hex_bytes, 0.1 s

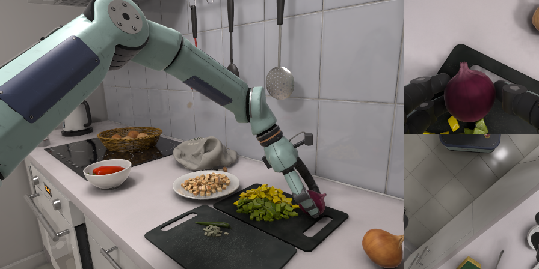R 156 150 -22, 0 100 0, 6 0 100, 152, tips 0 -92 177, 15 90 178, -15 90 178. L 247 348 642, 49 86 -17, -28 -3 -96, 49, tips 0 36 176, 15 -35 178, -15 -36 178. Camera 389, -1 25 97, 100 6 0

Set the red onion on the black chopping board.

800800800800800800000800800800800800800800800800800800800800800800AB5800800800800800800800800800
